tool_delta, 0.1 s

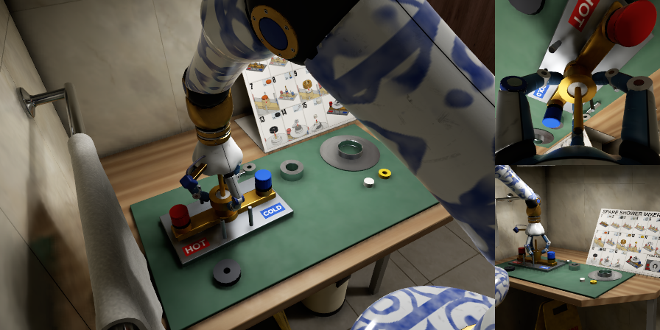R -80 494 503, -1 100 0, -54 -1 84, 50, tips 0 -32 138, 28 16 138, -29 17 138. Camera 566, -4 64 77, 100 6 0

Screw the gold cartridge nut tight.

R500499501500500556485t500509497i484493493m517491492
